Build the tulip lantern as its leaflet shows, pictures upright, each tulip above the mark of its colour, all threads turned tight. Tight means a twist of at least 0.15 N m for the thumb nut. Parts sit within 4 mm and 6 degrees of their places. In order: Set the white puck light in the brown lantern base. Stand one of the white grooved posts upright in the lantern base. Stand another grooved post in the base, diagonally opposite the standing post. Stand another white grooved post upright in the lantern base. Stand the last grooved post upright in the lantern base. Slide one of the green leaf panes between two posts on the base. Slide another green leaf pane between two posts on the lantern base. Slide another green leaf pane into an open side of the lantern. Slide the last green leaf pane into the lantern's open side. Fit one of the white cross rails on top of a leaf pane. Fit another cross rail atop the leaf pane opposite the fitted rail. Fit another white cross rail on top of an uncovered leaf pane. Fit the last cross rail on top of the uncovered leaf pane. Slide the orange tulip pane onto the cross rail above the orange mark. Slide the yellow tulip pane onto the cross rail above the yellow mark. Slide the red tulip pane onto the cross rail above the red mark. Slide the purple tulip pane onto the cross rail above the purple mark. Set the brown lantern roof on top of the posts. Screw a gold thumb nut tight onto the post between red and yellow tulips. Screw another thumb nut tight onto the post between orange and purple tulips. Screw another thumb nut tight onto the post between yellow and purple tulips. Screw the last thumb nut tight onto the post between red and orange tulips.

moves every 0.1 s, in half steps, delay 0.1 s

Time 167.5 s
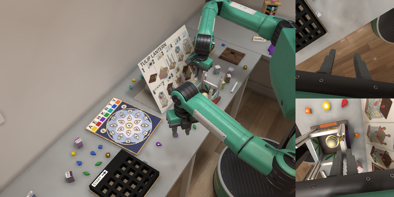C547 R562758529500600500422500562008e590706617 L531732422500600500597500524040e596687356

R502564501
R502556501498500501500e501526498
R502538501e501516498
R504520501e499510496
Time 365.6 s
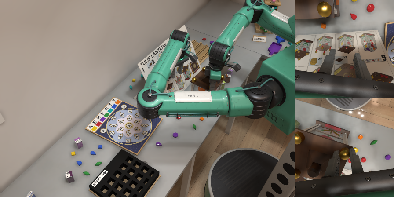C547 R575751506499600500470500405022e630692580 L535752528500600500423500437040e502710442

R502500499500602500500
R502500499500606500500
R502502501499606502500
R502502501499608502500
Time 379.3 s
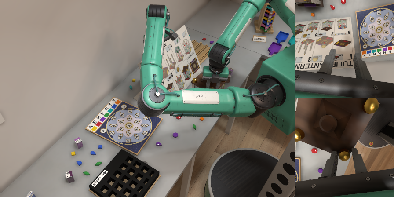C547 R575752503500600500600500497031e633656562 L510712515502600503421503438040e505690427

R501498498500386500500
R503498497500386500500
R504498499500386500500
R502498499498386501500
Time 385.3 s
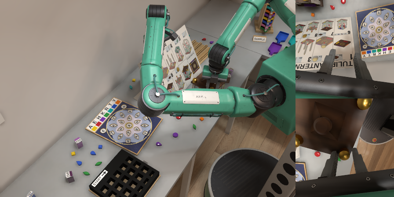C547 R575752503500600500599500488031e632658564 L510712515502600503421503438040e505690427

R502496499500394500500
R503498497498386499500
R503498497498386499500
R502498499499386502500
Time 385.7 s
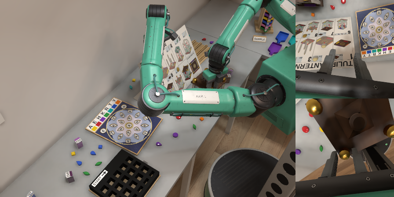C547 R575752503501600500576500565031e630668570 L510712515502600503421503438040e505690427

R504498501499386502500
R504498499500386500500
R502498499498386499500
R501500498498384499500
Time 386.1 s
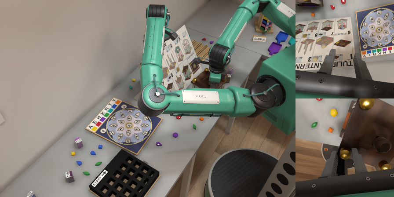C547 R575752503500600500499500600031e629676574 L510712515502600503421503438040e505689427

R502500499500384500500e496530509
R504498499500386500500
R502498499498386499500
R502498499498386499500
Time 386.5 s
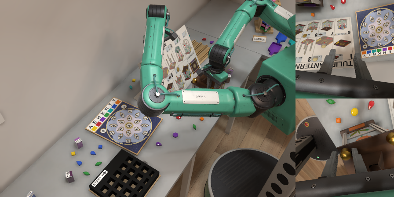C547 R575752503500600500423500564031e629683576 L510712515502600503421503438040e505690427

R502498499498386501500
R502498499498386501500
R504498499500386500500 L504498499
R504498499500384500500e496518501
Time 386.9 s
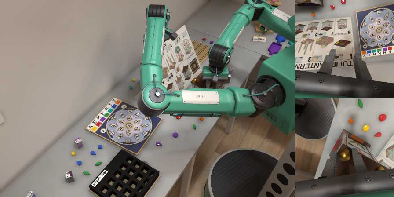C547 R575752503500600500401500483031e628689577 L510712515502600503421503438040e505690427

R502498499500386500500
R502498499500386500500
R502500499498386499500
R502498501498384499500
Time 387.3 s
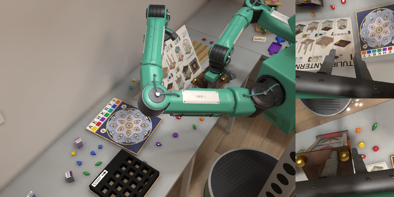C547 R575752503500600500449500414031e627693578 L510712515502600503421503438040e505690427

R502498501499386502500
R502498499499386502500
R504498499500388500500
R504498499500400500500
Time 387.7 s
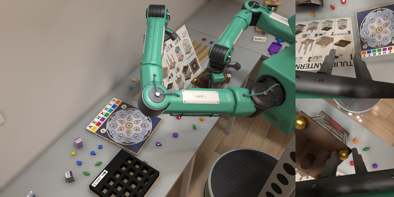C547 R575752503500600500532500405031e627696578 L510712515502600503421503438040e505689427

R502498499500418500500
R502498501500452500500
hold
hold
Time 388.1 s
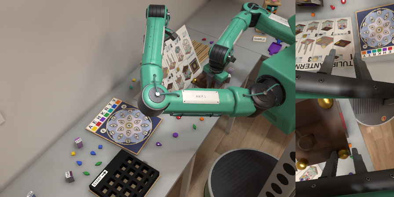C547 R575752503500600500566500425031e627698578 L510712515502600503421503438040e505689427

hold
R502498499500534500469
R502498499500570500500
R504500499502594501500
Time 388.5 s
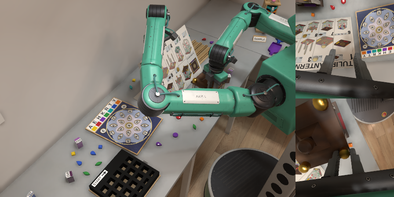C547 R575752503500600500544500410022e627697578 L510712515502600503421503438040e505689427

R504500499502606501500
R504500499500612500500e502480499
R504500499500616500500
R504500499502616501500
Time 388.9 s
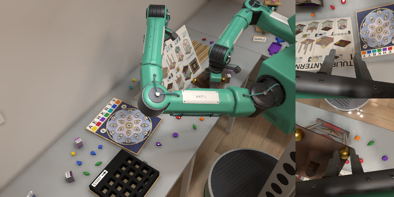C547 R575752503500600500463500407022e628693578 L510712515502600503421503438040e505690427

R502500499502614501500
R502500499501614498500
R503500497501614498500
R505500497502614501500
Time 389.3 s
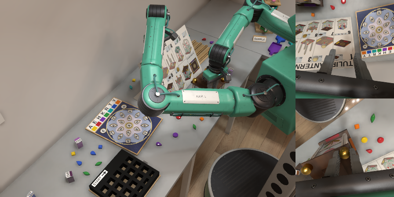C547 R575752503500600500405500467022e628689577 L510712515502600503421503438040e505690427

R505500497502614501500
R504500499500616500500
R502500499500614500500
R502500499501614498500
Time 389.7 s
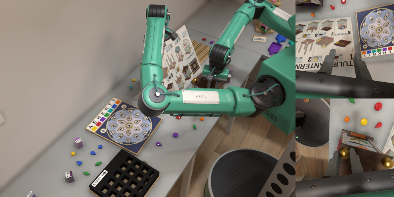C547 R575752503500600500414499551022e629684576 L510712515502600503421503438040e505690427

R502500499501614498500
R502500499500616500500
R502502501500616500500e503468488
R504502501502614501500
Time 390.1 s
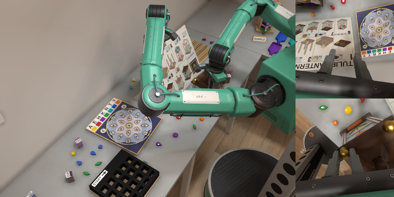C547 R575752503500600500483500599022e629677574 L510712515502600503421503438040e505690427

R504502501502616501500
R504502501502614501500
R502502501502614499500
R504502501502616499500
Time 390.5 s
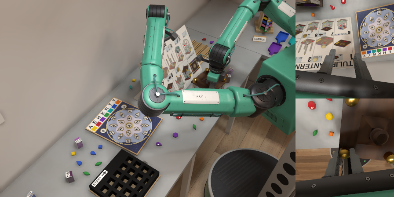C547 R575752502500600500564500577022e630669571 L510712515502600503421503438040e505690427

R503502503502616501500
R503502503502614501500
R503502503502612499500
R503502503502600499500
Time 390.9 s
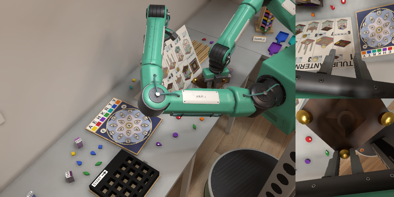C547 R575752502500600500600500501022e632661565 L510712515502600503421503438040e505690427

R503502503502576499510
R505502503500514500500
R504500501500450500500
R502498499500414500500
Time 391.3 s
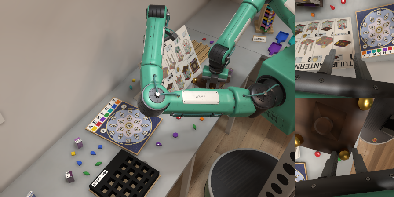C547 R575752503500600500599500488032e632659564 L510712515502600503421503438040e505690427

R502498499500398500500
R502498499498392499500
R502498499498392499500
R502498499500392500500
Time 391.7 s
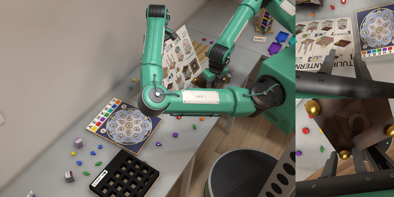C547 R575752503500600500579500562032e630668570 L510712515502600503421503438040e505689427

R504498499499392502500
R502498499498392501500
R502498499498392499500
R502498499500392500500
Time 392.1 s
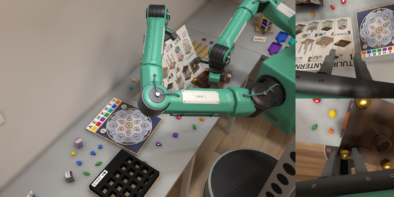C547 R575752503500600500508500600032e629676574 L510712515502600503421503438040e505689427

R502498499500392500500
R504498499500392500500
R504500499498394501500
R502498499498392501500
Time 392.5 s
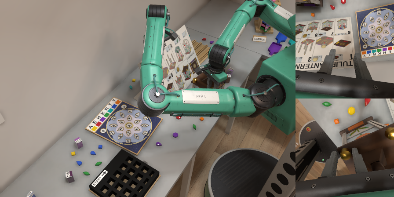C547 R575752503500600500433500575032e629683576 L510712515502600503421503438040e505689427

R502498499500392500500
R502498499500392500500e496518501
R502498499498392499500
R502498499500392500500
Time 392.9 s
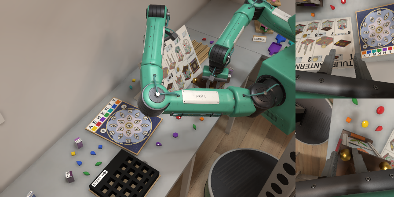C547 R575752503500600500400500502032e628687577 L510712515502600503421503438040e505690427

R502500499500392500500
R504498499498392499500
R502498499498392499500
R502498501499392502500
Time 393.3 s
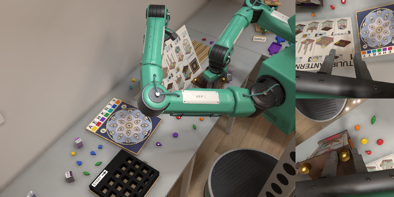C547 R575752503500600500423500436032e628691577 L510712515502600503421503438040e505690427

R504498499500394500500
R504498499500394500500
R502498499500394500500
R502500501500404500500
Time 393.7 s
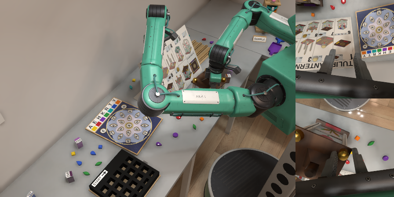C547 R575752503500600500503500400032e627696578 L510712515502600503421503438040e505690427

R502500499498420499500
R502498499500452500500
hold
hold
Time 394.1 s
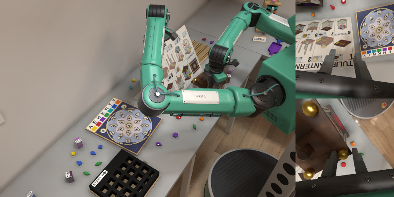C547 R575752503500600500540500408032e627697578 L510712515502600503421503438040e505690427

hold
R504498501500534500468
R504498501500568500500
R502498501500590500500
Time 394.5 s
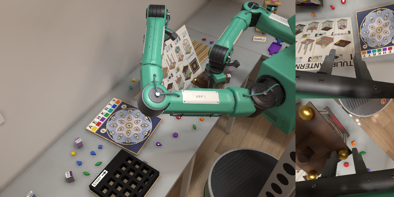C547 R575752503500600500516500401022e627696578 L510712515502600503421503438040e505690427

R502500499500602500500
R502500499502606501500e502478499
R504500499502608501500
R502500499502608501500
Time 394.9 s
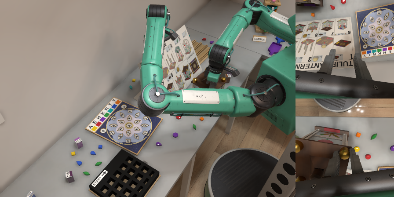C547 R575752503500600500442500419022e628692578 L510712515502600503421503439040e505690427

R502500499502608501500
R504500499500608500500
R504500499500608500500
R502500499501608498500
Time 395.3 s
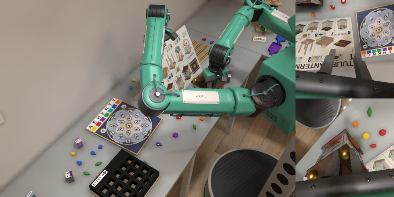C547 R575752503499600500401499487022e628688577 L510712515502600503421503438040e505690427

R502500499501608498500
R502500499502608499500
R504500499502608501500
R502500499500608500500
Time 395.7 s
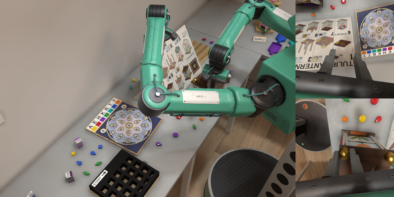C547 R575752503500600500422500563022e628684576 L510712515502600503421503438040e505690427

R502500501500604500500
R502500501502578501500
R502500501502552501500
R502498501500496500500
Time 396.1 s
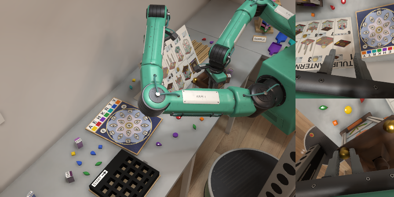C547 R575752503500600500471500596022e629680575 L510712515502600503421503438040e505690427

hold
hold
hold
hold
R502498499500512500500
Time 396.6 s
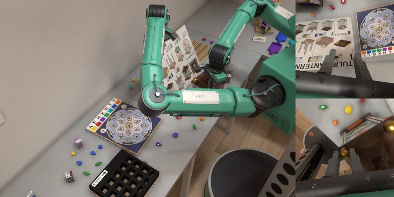C547 R575752503500600500462500593022e629680575 L510712515502600503421503438040e505690427

R502498501500522500500
R502498501500516500500
hold
hold
